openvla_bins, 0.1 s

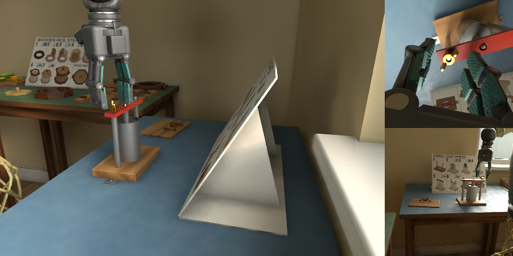R -175 -68 639, 1 94 33, 73 -23 64, 50. Base. Camera 329, 0 -95 -32

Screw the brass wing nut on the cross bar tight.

128 128 128 127 91 116 114 128 128 128
